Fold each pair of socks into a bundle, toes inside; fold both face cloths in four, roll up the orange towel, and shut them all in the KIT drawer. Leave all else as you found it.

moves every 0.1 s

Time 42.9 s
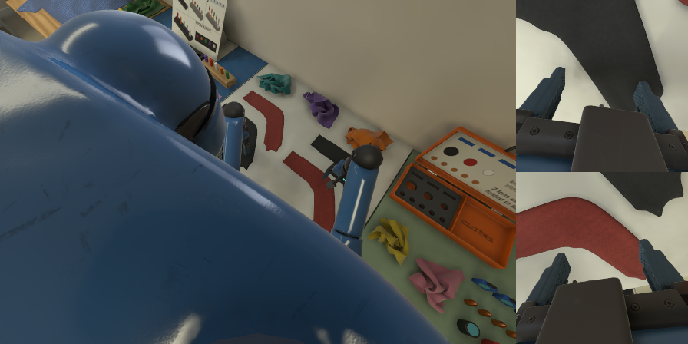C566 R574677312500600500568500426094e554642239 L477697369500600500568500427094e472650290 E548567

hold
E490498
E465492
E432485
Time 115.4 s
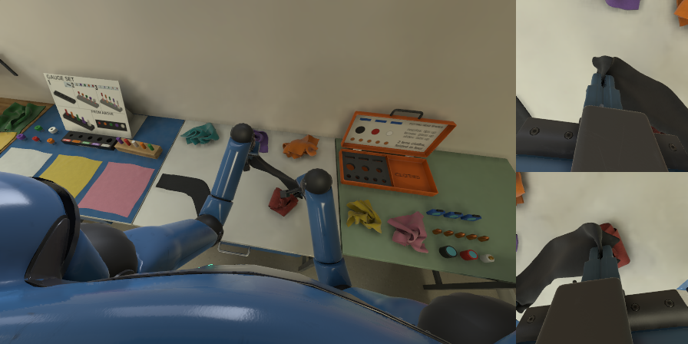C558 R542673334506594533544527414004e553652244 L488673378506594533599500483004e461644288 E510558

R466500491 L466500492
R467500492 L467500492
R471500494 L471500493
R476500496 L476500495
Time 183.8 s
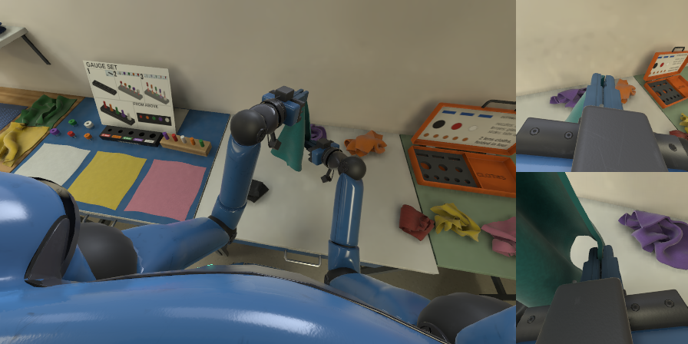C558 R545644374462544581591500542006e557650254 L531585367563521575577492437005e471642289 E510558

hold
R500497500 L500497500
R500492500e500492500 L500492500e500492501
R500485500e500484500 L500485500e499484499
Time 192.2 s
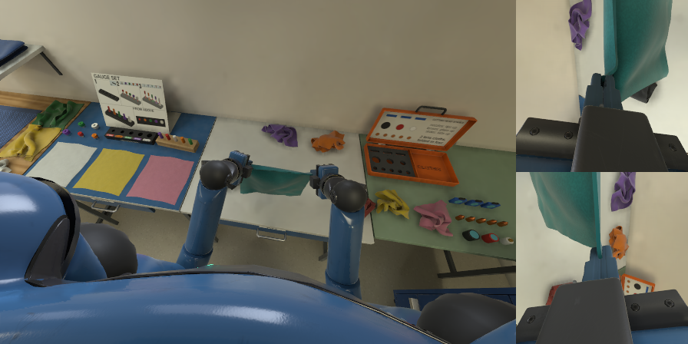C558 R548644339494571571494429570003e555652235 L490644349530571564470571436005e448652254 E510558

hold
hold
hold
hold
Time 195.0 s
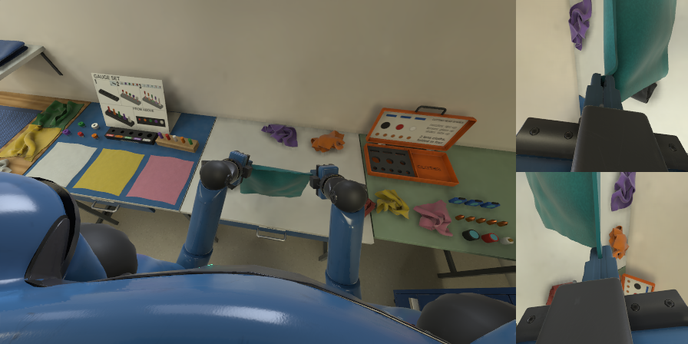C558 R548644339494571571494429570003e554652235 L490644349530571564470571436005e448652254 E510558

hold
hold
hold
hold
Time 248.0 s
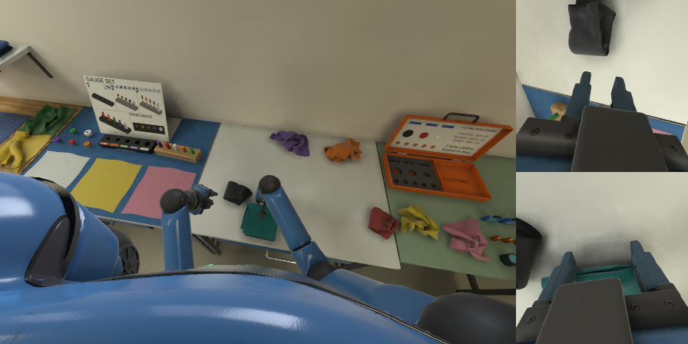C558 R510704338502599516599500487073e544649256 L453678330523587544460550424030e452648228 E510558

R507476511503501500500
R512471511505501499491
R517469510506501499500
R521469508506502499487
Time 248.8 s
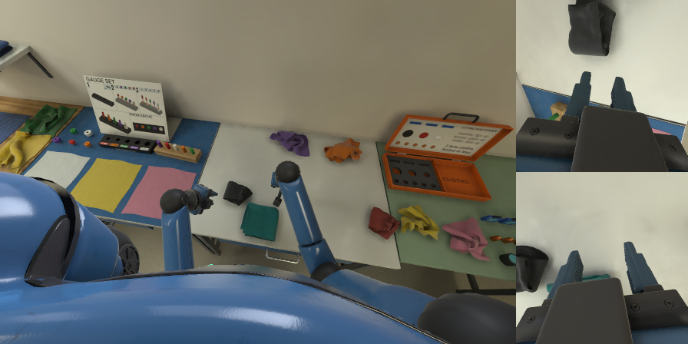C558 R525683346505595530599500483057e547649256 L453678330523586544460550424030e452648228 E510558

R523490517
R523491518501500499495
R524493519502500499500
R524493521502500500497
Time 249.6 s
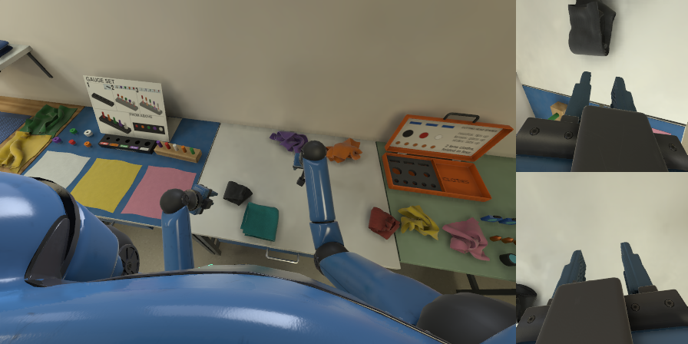C558 R548677367506593535599500483045e551646269 L453678330523586544460550424030e452648228 E510558

R523497523
R519498519501500499500
R513499514
R508499508
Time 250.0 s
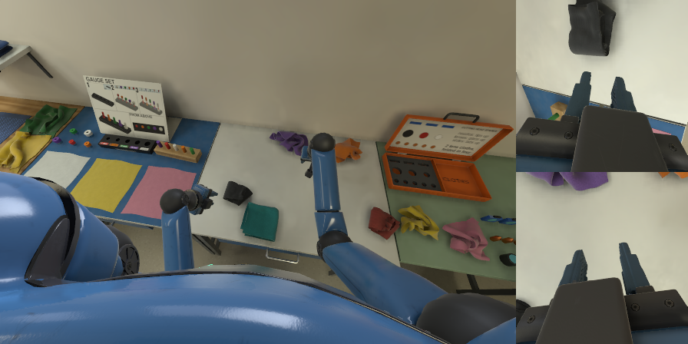C558 R555676375506593536599500483045e553643276 L453678330523587544460550424030e452648228 E510558

hold
hold
hold
hold
R500500501 L500499501500499499500
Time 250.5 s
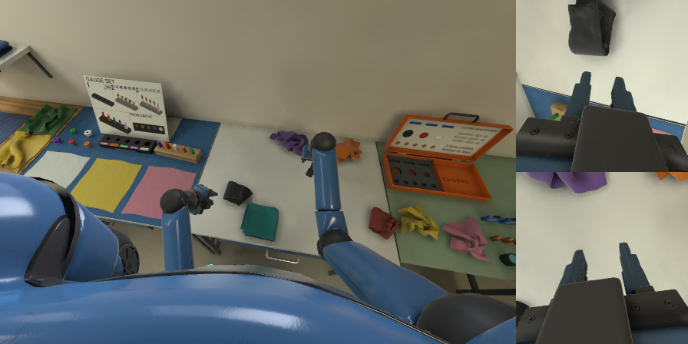C558 R556676375507593536599500483045e554642276 L453678330523587544460550424030e452648228 E510558

R500500502 L501498502500498499500
R501499503500501500500 L502495504500496498500
R501499504501502500500 L502493506500494496500
R501500506501502500500 L503491508499492494500
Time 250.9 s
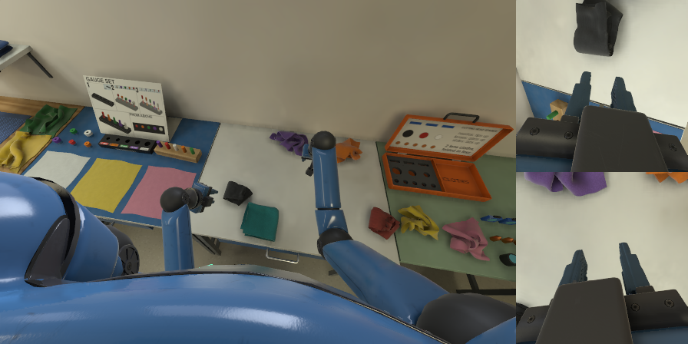C558 R556676376507593537598500482045e554642277 L454676332524586546465551422030e452649229 E510558

R502500508500502500500 L505490510499490493503
R502499509500503500500 L506488511500489493500
R502499510500504500500 L505487512500488492500
R502500510501503500500 L505487512499487491500
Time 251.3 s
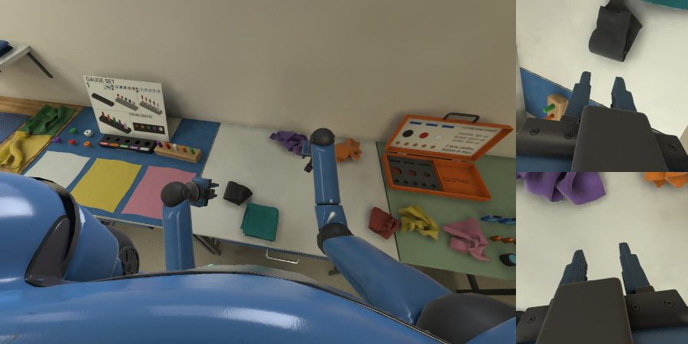C558 R557676380509593537597500477045e553640281 L456671337525583549486554417033e451650233 E510558

R502499510501503500500 L506487512499488491500
R502499509500503500500 L507488511499488492500
R502499509500503500497 L507488511499487492500
R502498510501503500500 L506488512499487492500
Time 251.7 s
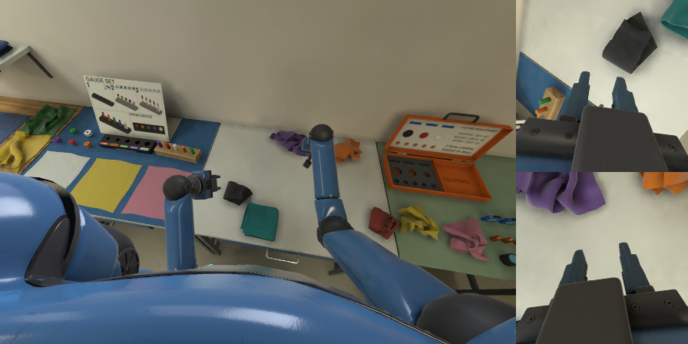C558 R558676385510592537596500473045e553638285 L459665342526581553510552415033e449651238 E510558

R502499510501503500500 L506489511499488492503
R502499509501503500500 L507489511499489491500
R502498509501503500500 L508489510499489489505
R502499509500503501500 L508489510498490489500
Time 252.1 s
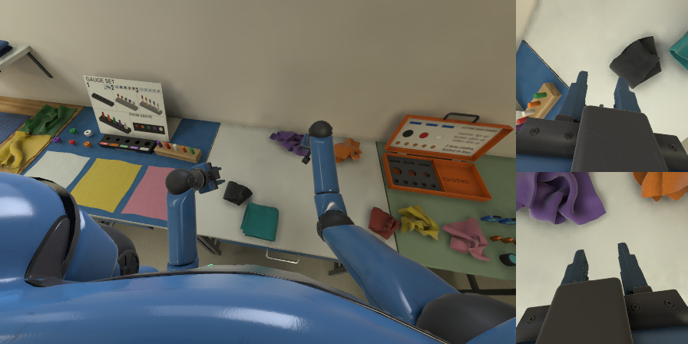C558 R559676389512592537595500469042e553635288 L462661346527578556529549418038e448652243 E510558

R502498510501502501500 L508490510498490489500
R502498510501502501500 L509490510498490489500
R502498509501503501500 L509490510498490489503
R502497510501503501500 L509490509498490489500
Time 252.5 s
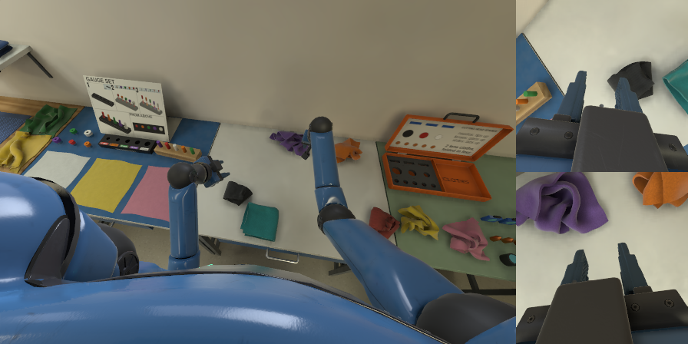C558 R560675393512592538594502465042e554632292 L466657351531575558550540423041e448652248 E510558

R502498509 L510490509498490488500
R502497509501502501500 L510490509498490488500
R502498509501503501500 L510490509499491489503
R502497509 L509491509499491490500
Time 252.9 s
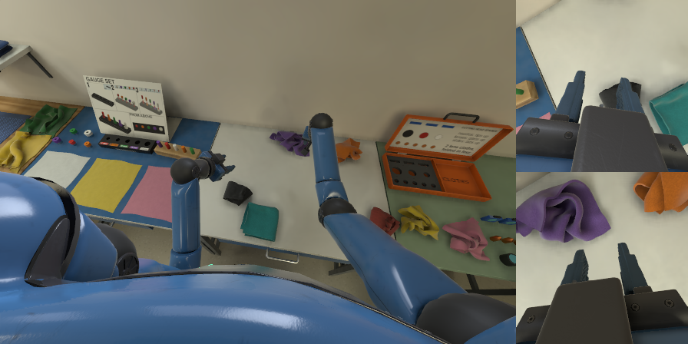C558 R561674398512591538592504461042e554629296 L470652356535570562569525432044e448652251 E510558

R502498508500502500497 L508493508498492491500
R502498506501502501500 L507494506499493492500
R501498505 L506495504499495494500
R501499503500501500500 L504496502499497496500
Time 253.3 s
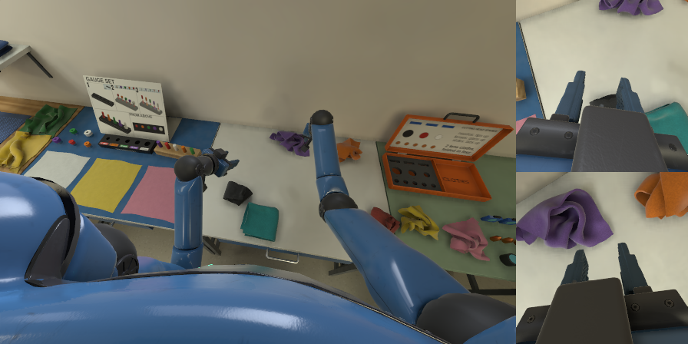C558 R561673401512591539591505459042e554627298 L473650358536568564578516439044e448652253 E510558

R500499501500501500500 L502498502500498498500
L501499501500499499500
R500499500
hold
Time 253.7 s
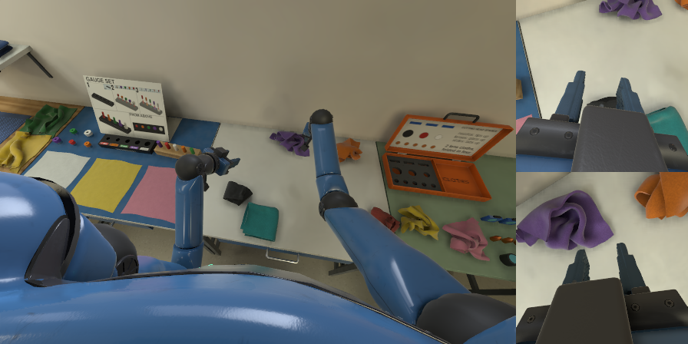C558 R562673401513591539591505458039e554626299 L474649359537567564580513441044e448652254 E510558

hold
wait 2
R500502500 L500502500
R500507500e500507500 L500508500e500507499
R500515500e500516500 L500515500e500516499
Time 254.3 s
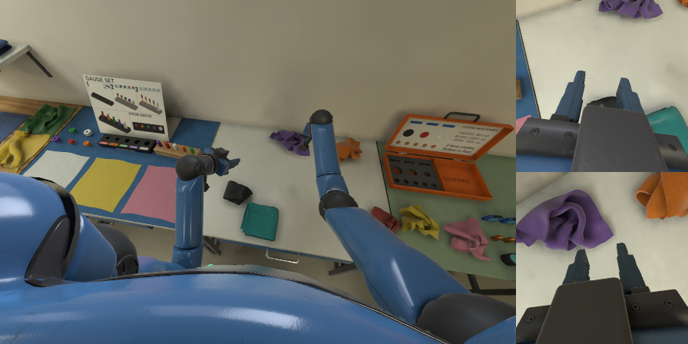C558 R562674402513591539591505458039e554625299 L474649359537567564580513441044e448651254 E510558

R500522500e500521500 L500522500e500521498
R500526500e500521500 L500526500e500521496
R500523500e500521500 L500523500e500520497
R500520500e500520500 L500519500e500520499
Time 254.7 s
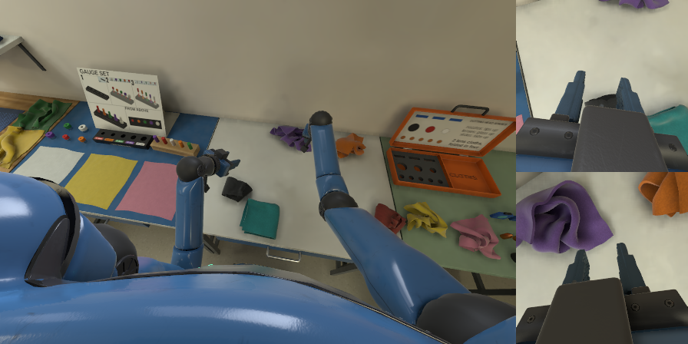C558 R562675401513591539591505458039e554626299 L474651359537567564580513441044e448652252 E510558

R500518500e500520500 L500517499e500520500
R500519499e500520500 L500519499e500520500
R500519500e500520500 L500519500e500520500
R500517500e500520500 L500517500e500520501
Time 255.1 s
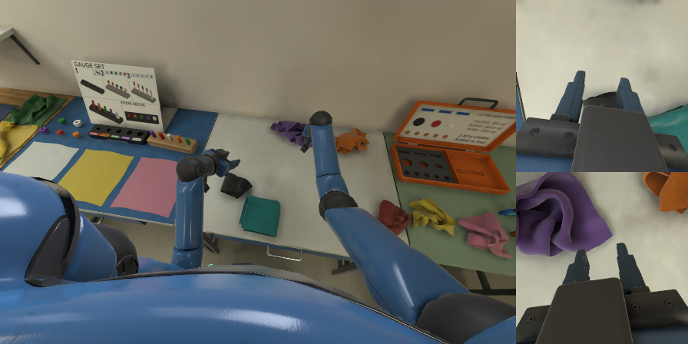C558 R562675401513591539591505458039e554626299 L474651359537567564580513441044e448652253 E510558

R500511500e500518500 L500511500e500518504
hold
hold
hold
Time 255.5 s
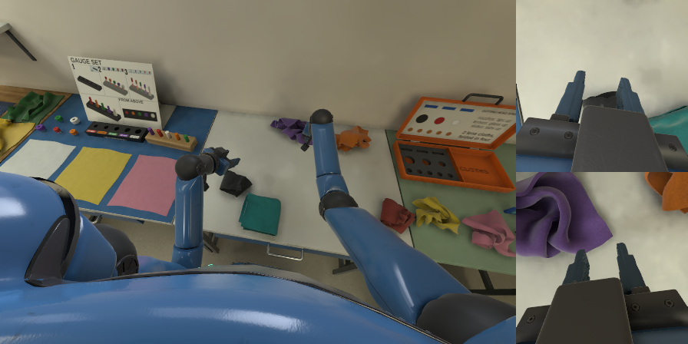C558 R562673401513591539591505458039e554626299 L474649359537567564580513441044e448652254 E510558

hold
hold
R502501504
R505503508
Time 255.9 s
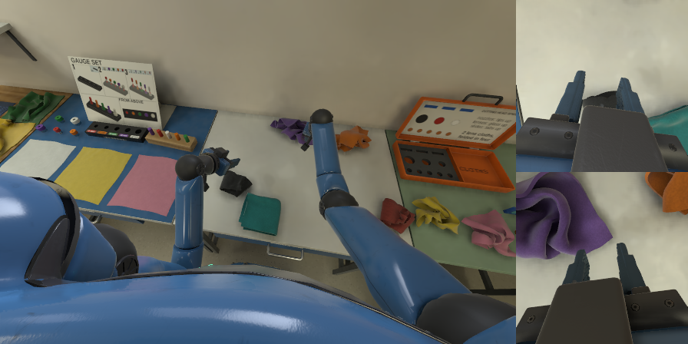C558 R562674403513591539591505458039e554626300 L474649359537567564580513441044e448652254 E510558

R507505512
R508508513
R507509513
R504510510
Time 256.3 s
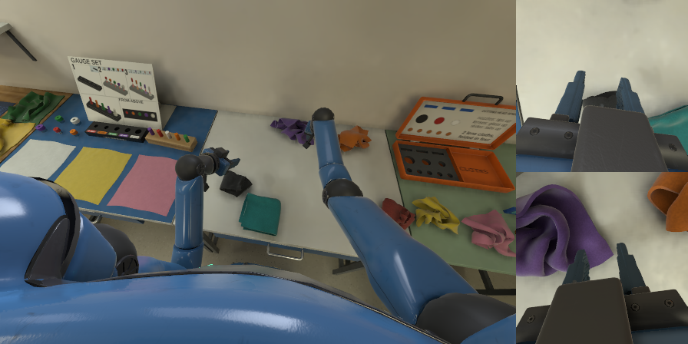C558 R565678408513591539591505458039e556620305 L474649359537567564580513441044e448652254 E510558

R502512507
R501514505
R501512504
R501510502
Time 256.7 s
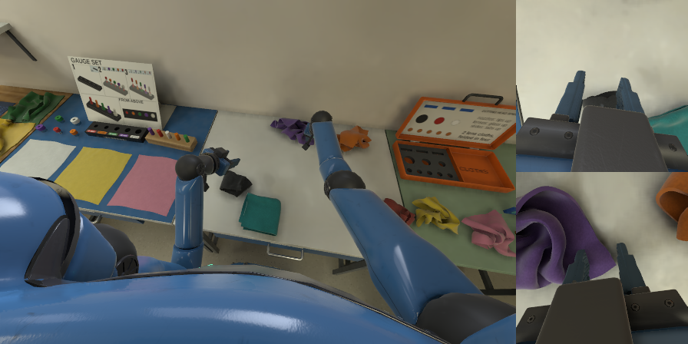C558 R566683410513591539591505458039e556615309 L474649359537567564580513441044e448652254 E510558

hold
R500503499
R500503499
hold
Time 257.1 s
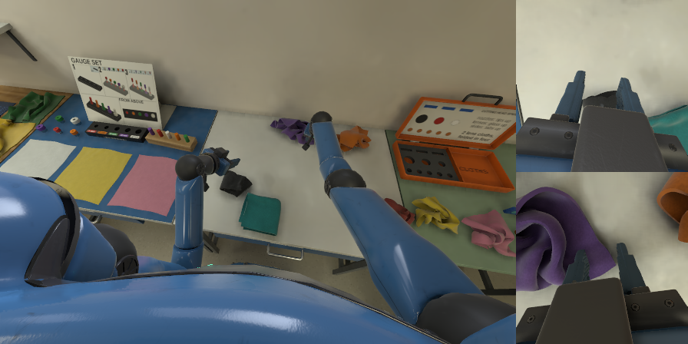C558 R566683411513591539591506458039e556614310 L474649359537567564580513441044e448652254 E510558

R500503499500500500495
R499503499
R499503500499500500488
R498503500
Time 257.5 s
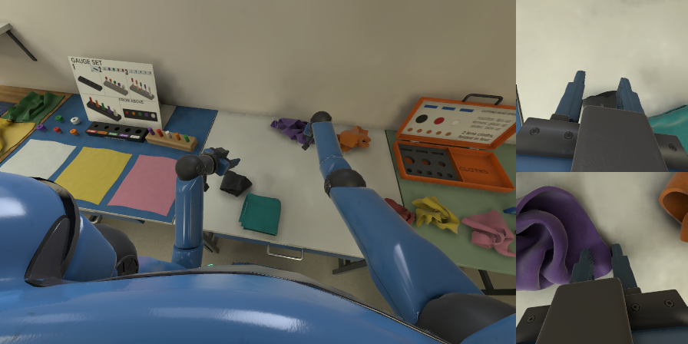C558 R566683411512591539591506458027e556614310 L474649359537567564580513441044e448652254 E510558

R498503500499500499490
R497503501500500499490 L500500501
R498503500500500500493
R497503500
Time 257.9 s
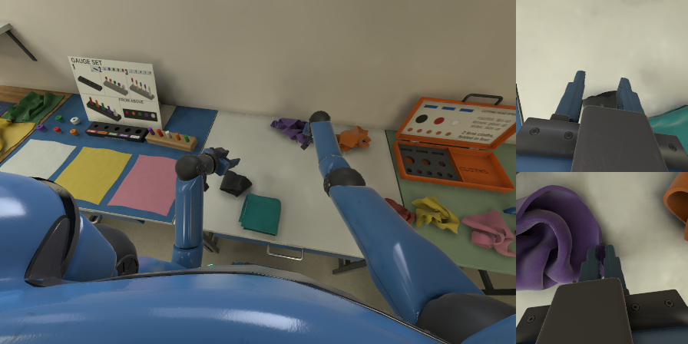C558 R565683412512591540591506458011e556613311 L474649359537567564580513441044e448652254 E510558

R498504500499500500496
R497503500
R497504500
R497504500
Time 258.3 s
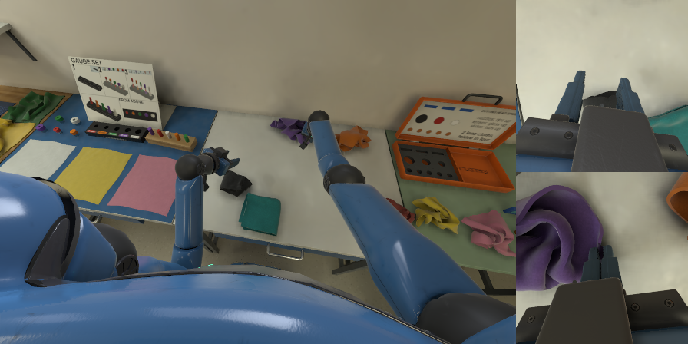C558 R564683413512591539591506458006e555611312 L474649359537567564580513441044e448652254 E510558

hold
R498504499499500500490
hold
hold
hold
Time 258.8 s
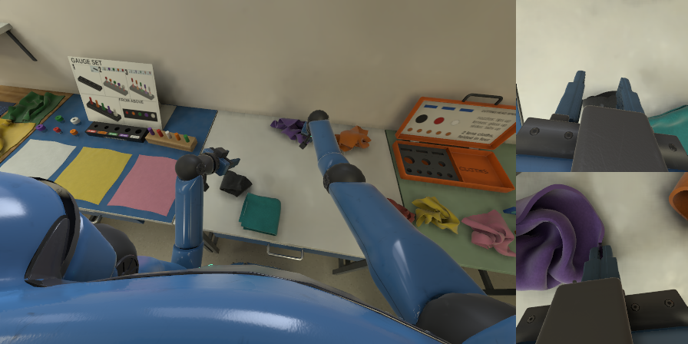C558 R563683413512591539591506458004e555611312 L474649359537567564580513441044e448652254 E510558

R499502499500500500500
R499501498
R498498498500500499500
R498494497501500498500
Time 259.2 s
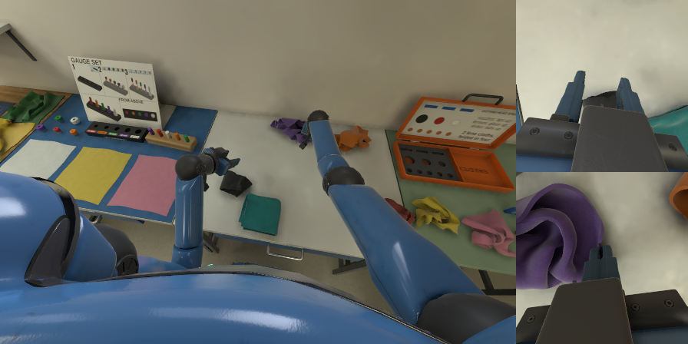C558 R563683412513591540591505458004e555613310 L474649359537567564580513441044e448652254 E510558

R498489496502499498500
R497486496502499498500
R496483496503499498500
R496480496504498497500
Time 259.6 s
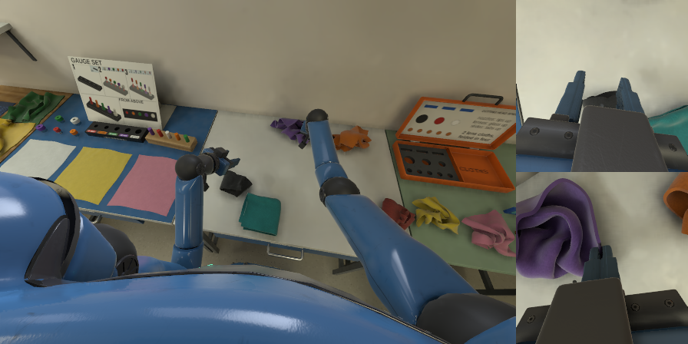C558 R561677410515589543592504460004e554620305 L474649359537567564580513441044e448652254 E510558

R496478495504498497500
R495475494504498497500
R495471493505497497500
R494469493507496497500
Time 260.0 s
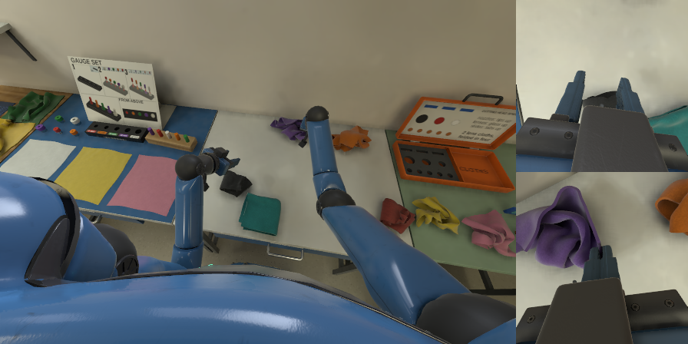C558 R559667408516586549593503463004e552626299 L474649359537567564580513441044e448652254 E510558

R494467493508495498500
R494465493509495498500
R493465493510494498500
R493465492510494499500
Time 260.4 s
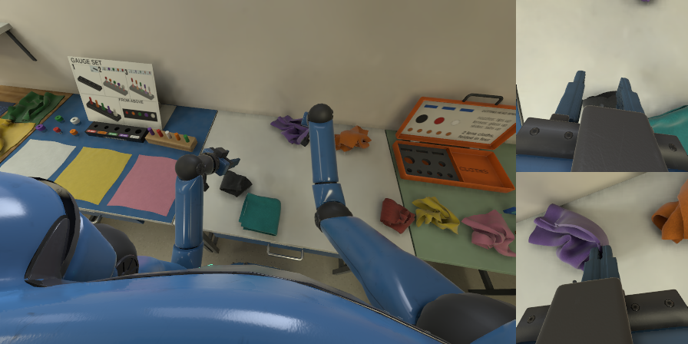C558 R557652405515578561595505471004e552632292 L474649359537567564580513441044e448652254 E510558

R494465492509494499500
R494465492509494499500
R494464491510493499500
R494465490510493499500
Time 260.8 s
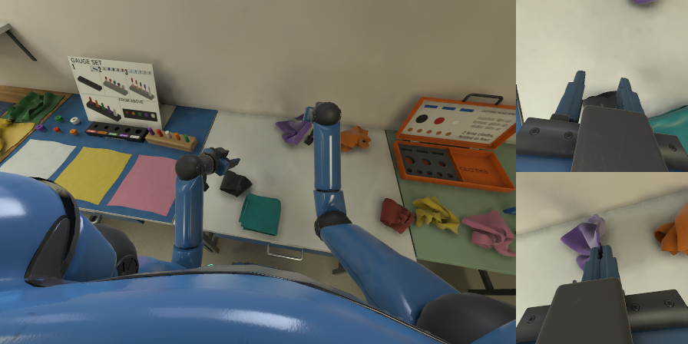C558 R554636401510568573598507480004e552636288 L474649359537567564580513441044e448652254 E510558

R495465490509494499500
R495466489508495499500
R495465488508494499500
R495465487509494499500
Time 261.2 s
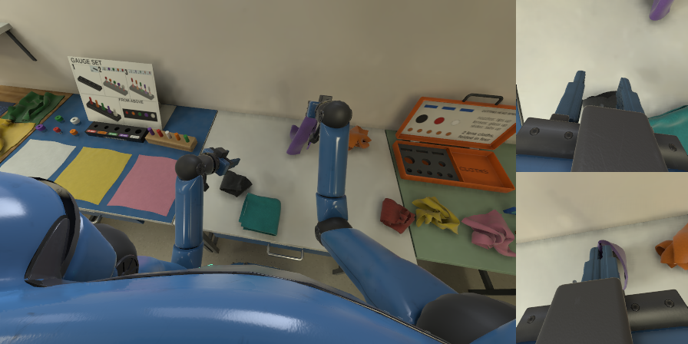C558 R551619395503556583599507492004e552637285 L474649359537567564580513441044e448652254 E510558

R495465486509494499500
R495465486508494499500
R495466485508494499500
R495468484508494499500
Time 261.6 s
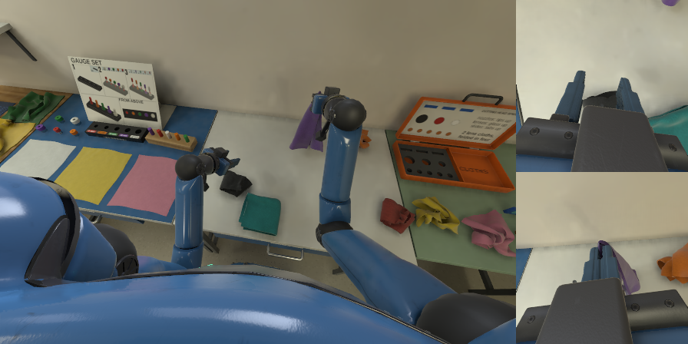C558 R549605390497546589600506500004e553638284 L474649359537567564580513441044e448652254 E510558

R494471483508494499500
R494473482508494499500
R494476482507494499500
R493479482506494499500
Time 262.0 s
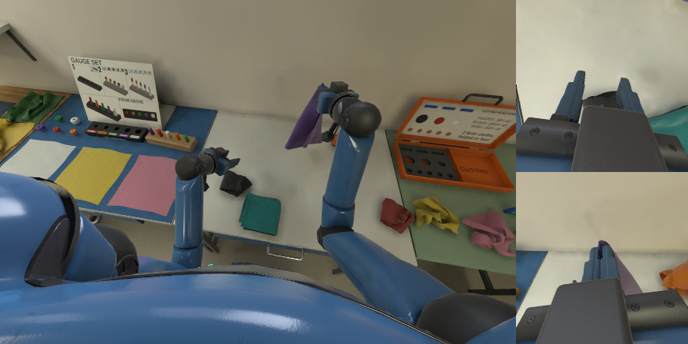C558 R547591381489534593599504510004e554639283 L474649359537567564580513441044e448652254 E510558

R493483483505495499500
R494485484505495499500
R495488486504495500500
R496490488503496500500
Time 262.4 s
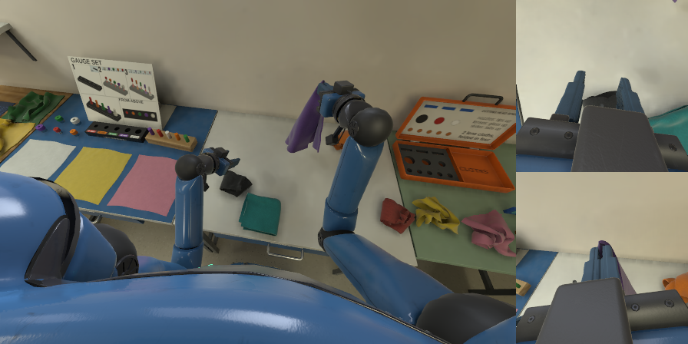C558 R544585375483528595599502517004e554640282 L474649359537567564580513441044e448652254 E510558

R497492490503498499500
R497494492502498499500
R497495495501498500500
R499496497501499500500
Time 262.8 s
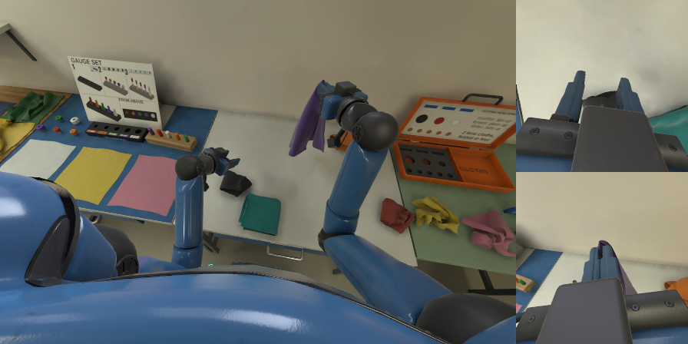C558 R543582370480525595598500521004e554640281 L474649359537567564580513441044e448652254 E510558

hold
R500500500
hold
hold
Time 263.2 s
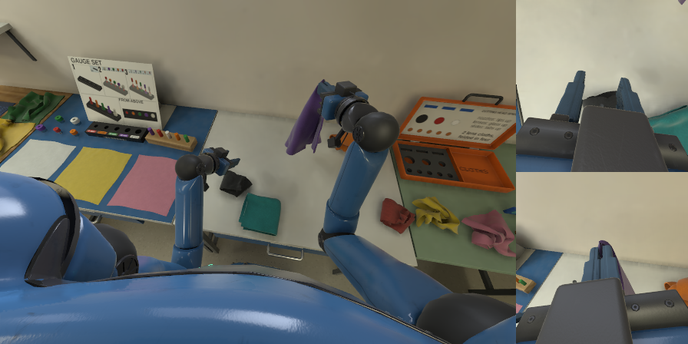C558 R543582370480524595598500521004e554640281 L474649359537567564580513441044e448652254 E510558

hold
hold
hold
hold
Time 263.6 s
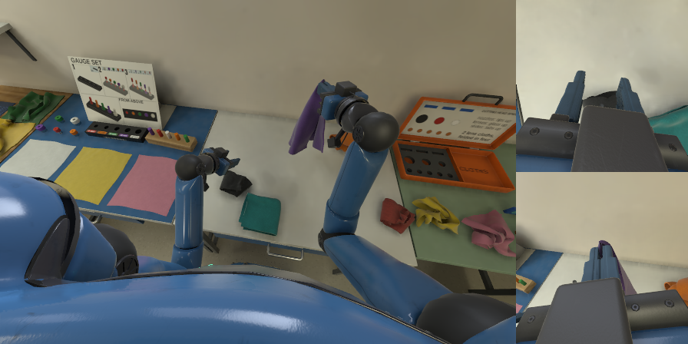C558 R543582370480524595598500521004e554640281 L474649359537567564580513441044e448652254 E510558

hold
hold
hold
hold
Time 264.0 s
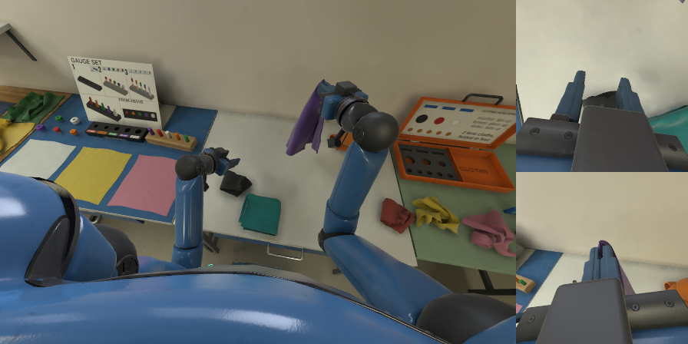C558 R543582370480524595598500521004e554640281 L474649359537567564580513441044e448652254 E510558

hold
hold
hold
hold
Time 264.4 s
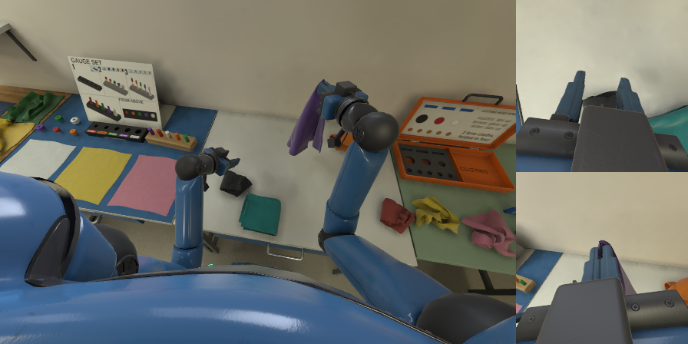C558 R543582370480524595598500521004e554640281 L474649359537567564580513441044e448652254 E510558

hold
hold
hold
hold
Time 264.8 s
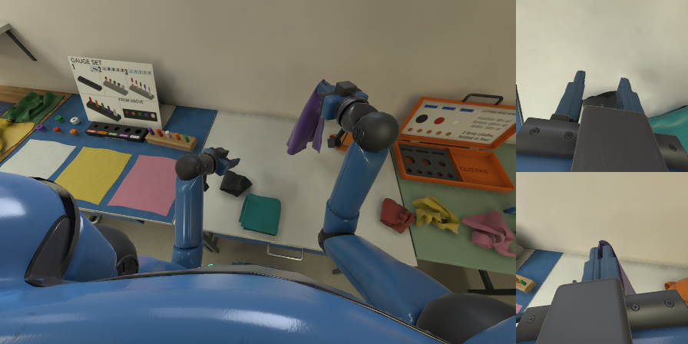C558 R543582370480524595598500521004e554640281 L474649359537567564580513441044e448652254 E510558

hold
hold
hold
hold
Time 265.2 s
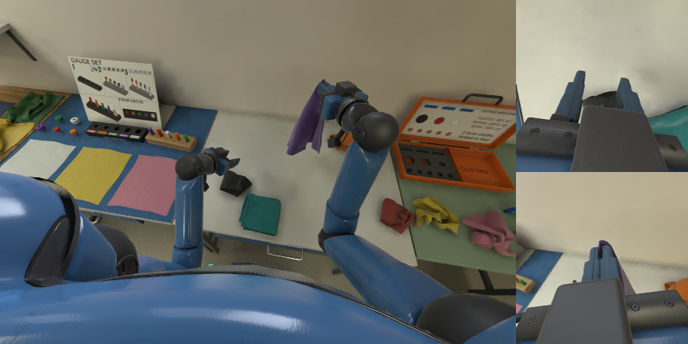C558 R543582370480524595598500521004e554640281 L474649359537567564580513441044e448652254 E510558

hold
hold
hold
hold
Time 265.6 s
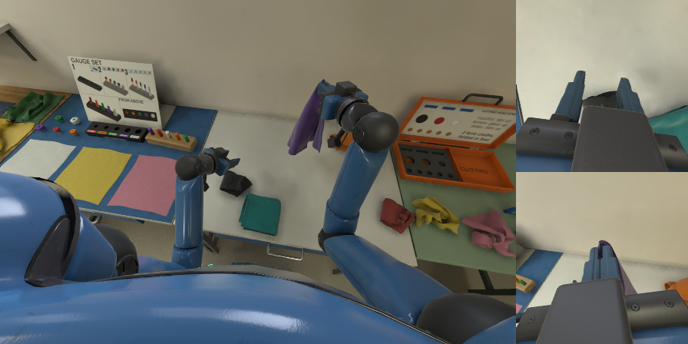C558 R543582370480524595598500521004e554640281 L474649359537567564580513441044e448652254 E510558

hold
hold
hold
L502499498500500499500
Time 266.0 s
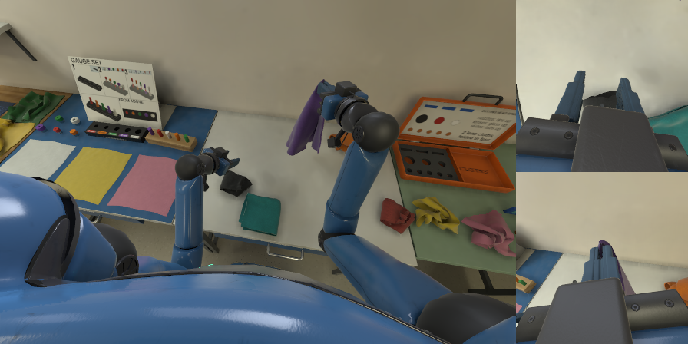C558 R543582370480524595598500521004e554640281 L474649359537567564580513441044e448652254 E510558

L504497495501500499500
L507495492502500498500
L511493488502500497503
L516491484502500496500
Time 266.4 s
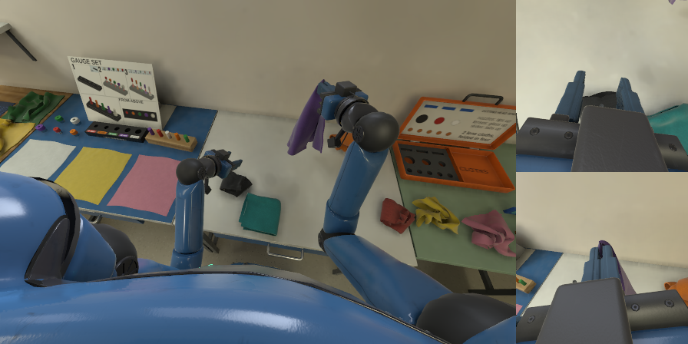C558 R543582370480524595598500521004e554640281 L477647356539565566580512441044e448652250 E510558

L520489482503500495500
L523488481504501495500
L524487482504501495500
L525487483504501494500
